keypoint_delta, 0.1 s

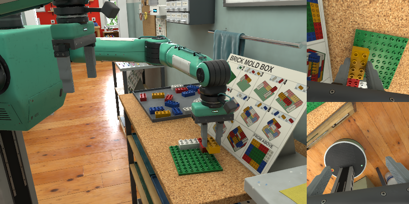R -167 145 584, 0 100 0, -18 0 -98, 110. L 154 387 720, 0 100 1, -99 0 -12, 30. Base. Camera 451, -2 33 94, 100 5 0

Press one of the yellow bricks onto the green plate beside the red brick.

R500500500500500500500500500 L500504500530500504470499497 B500500500
